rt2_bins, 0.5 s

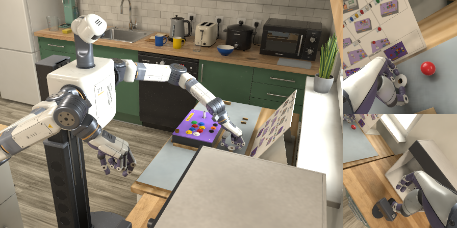R 420 -480 317, 0 0 -100, 94 35 0, 35, tips 15 22 124, 23 72 126, 6 72 125, -10 41 66, -21 39 60. L 677 219 23, 0 -17 -99, -100 0 0, 19, tips 17 -22 107, 17 -69 108, 6 -43 69, -9 -40 62, -21 -39 56. Camera 795 -1181 897, -26 85 -45, 95 30 2

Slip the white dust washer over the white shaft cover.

0 128 128 128 128 128 128 161 128 128 128 128 128 128 128 128 128 128 128 128 128 128 128 128 128 141 128 128 128 244 128 128 128 128 128 128 128 128 125 128 128 127 128 127 126
